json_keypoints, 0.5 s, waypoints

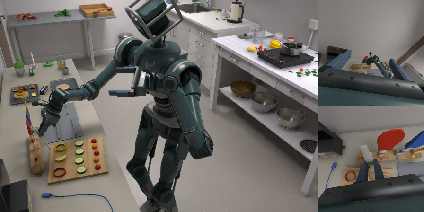R 611 -169 986, 54 -16 -82, -16 -98 9, 17. L 387 197 1331, 67 -74 -7, -68 -66 32, 110. Base. Camera 870 1055 1804, -54 -67 -51, -78 63 0
{"right": {"points": [546.3, -149.8, 1084.9, 614.5, -151.2, 984.4, 608.4, -187.7, 987.6]}, "left": {"points": [306.0, 285.9, 1339.1, 342.2, 154.9, 1351.4, 431.2, 240.1, 1309.9]}, "base": [0.0, 0.0, 0.000]}

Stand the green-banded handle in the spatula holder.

{"right": {"points": [578.2, -124.3, 1094.8, 646.9, -133.2, 996.3, 641.5, -152.9, 996.4]}, "left": {"points": [306.0, 285.8, 1339.1, 342.1, 154.8, 1351.4, 431.2, 239.9, 1310.0]}, "base": [-0.1, 0.0, 0.000]}
